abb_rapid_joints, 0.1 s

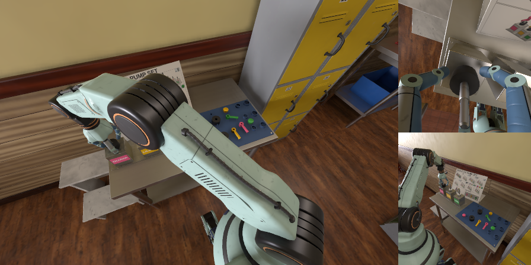R joints -41 48 64 -6 63 146, 470 420 127, 0 0 -100, -21 -98 0, 60, tips 0 -38 147, 33 19 147, -33 19 146. Torso joints 274. Base. Head -21 57. Camera 38 185 703, 51 -20 -84, -36 -93 0
MoveAbsJ [-41.0,47.7,63.5,-5.8,62.7,145.6], vmax, fine, tool0;
g_MoveTo 59.6;
Set_thumb [0.0,-38.1,147.0];
Set_index [32.7,18.7,146.7];
Set_middle [-32.7,18.7,146.5];
Set_torso [274.4];
Set_base [0.0,0.0,0.0];
Set_head [-21.2,56.8];

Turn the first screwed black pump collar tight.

MoveAbsJ [-41.0,47.7,63.5,-5.7,62.7,121.0], vmax, fine, tool0;
Set_thumb [0.0,-38.0,147.0];
Set_index [32.8,19.2,146.6];
Set_middle [-32.6,18.8,146.4];
Set_base [0.0,-0.1,0.0];
